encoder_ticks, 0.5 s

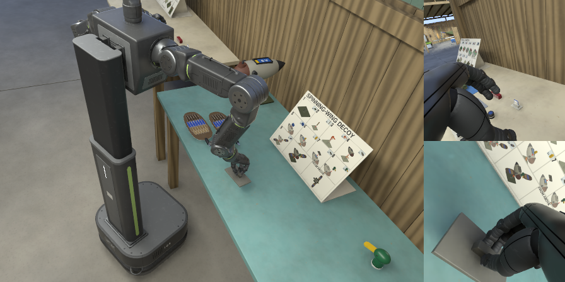R joints -11 99 -75 122 -36 -52 137, 179 -476 879, -6 -16 -98, 95 -32 -1, 7, tips 12 28 105, 21 47 106, 6 48 105, -8 35 47, -18 35 43. L joints -4 60 1 112 19 -49 85, 545 427 1086, 57 -22 -79, -66 -69 -29, 50, tips 12 -7 104, 20 -70 105, 6 -70 105, -8 -34 55, -18 -33 50. Torso joints 854. Base. Camera -623 -980 1888, 57 47 -67, 69 -72 8
1920,3178,1190,3442,1638,1455,3602,7,12,28,105,21,47,106,6,48,105,-8,35,47,-18,35,43,2007,2734,2064,3326,2267,1494,3020,50,12,-7,104,20,-70,105,6,-70,105,-8,-34,55,-18,-33,50,854,0,0,2048

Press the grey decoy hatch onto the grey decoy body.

1920,3176,1191,3440,1639,1457,3601,0,17,50,96,18,36,101,5,39,100,-8,35,47,-18,35,44,2009,2733,2062,3326,2266,1492,3019,50,12,-8,104,19,-70,105,6,-70,106,-8,-34,56,-18,-33,50,854,1,-26,2120
